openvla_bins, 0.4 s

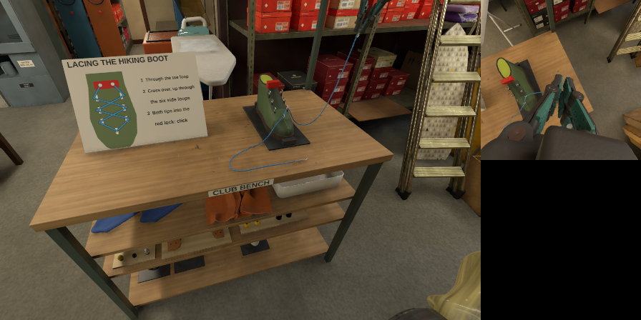R 353 -398 641, 10 32 94, 90 37 -22, 5. Camera 469, 0 -77 -64

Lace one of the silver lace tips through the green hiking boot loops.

108 157 160 131 160 175 0
